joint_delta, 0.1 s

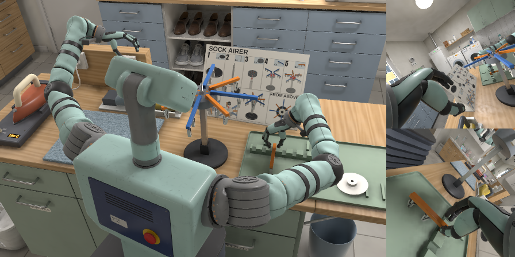R joints 66 40 -48 64 134 -99 -44, 543 -145 947, 0 0 -100, -24 97 0, 20, tips 13 23 105, 20 55 105, 6 55 105. L joints 57 75 -13 56 163 -110 -5, 516 428 1215, 4 -54 -84, -64 64 -43, 48, tips 13 -9 104, 18 -70 105, 3 -70 105. Torso joints 283. Base. Camera -454 -434 1879, 65 41 -64, 48 -87 -7

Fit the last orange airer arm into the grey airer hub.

R491492500490487509486500t500500500i500500500 L500500500500500500500501t500500500i500500500m500500500
